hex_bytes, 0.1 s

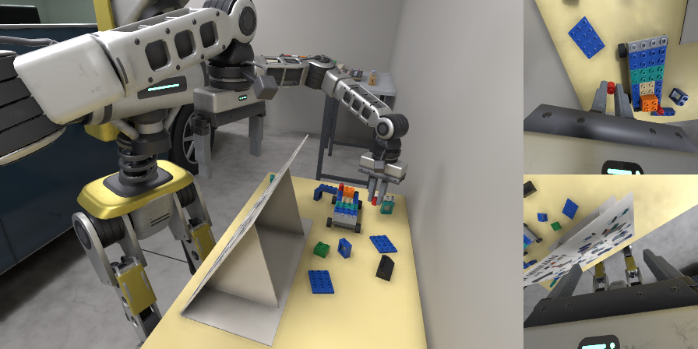R -44 211 471, 0 100 0, -63 0 -78, 110. L 330 440 732, 0 100 0, -74 0 67, 14. Base. Camera 532, 1 45 89, 100 -3 0

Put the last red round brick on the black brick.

8008008008008008000007778CA7E08057FE8D7F14800800800
